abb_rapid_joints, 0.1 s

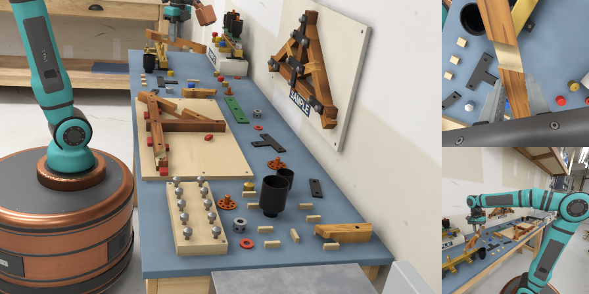R joints -5 -18 115 1 83 63, 471 36 151, 0 1 -100, 85 53 1, 27. Base. Camera -120 -1623 560, 41 80 -44, 91 -40 10
MoveAbsJ [-4.7,-17.9,115.2,0.6,82.6,62.9], vmax, fine, tool0;
g_MoveTo 27.1;
Set_base [0.0,0.0,0.0];

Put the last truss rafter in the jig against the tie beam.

MoveAbsJ [4.1,-19.8,116.9,0.1,82.9,62.1], vmax, fine, tool0;
g_MoveTo 0.4;
